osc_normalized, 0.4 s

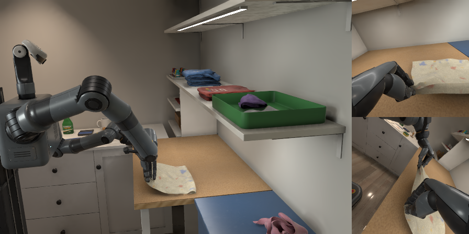R 501 -27 902, -1 -8 -100, 13 99 -8, 0, tips 14 38 125, 24 49 124, 6 51 127, -13 48 122. L 507 198 901, 20 -42 -89, -93 -36 -4, 0, tips 17 -40 124, 24 -50 125, 6 -46 124, -13 -48 121. Base. Camera 420 -1340 1463, 16 96 -22, 98 -17 -4

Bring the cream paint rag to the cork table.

[-0.196, 0.018, -0.114, -0.075, 0.011, -0.003, 1.00, 0.000, 0.000, 0.000, 0.000, 0.000, 0.000, 0.000, 0.000, 0.000, 0.000, 0.000, 0.000, -0.198, 0.019, -0.114, 0.000, 0.000, 0.000, 1.00, 0.000, 0.000, 0.000, 0.000, 0.000, 0.000, 0.000, 0.000, 0.000, 0.000, 0.000, 0.000, 0.000, 0.000, 0.000]
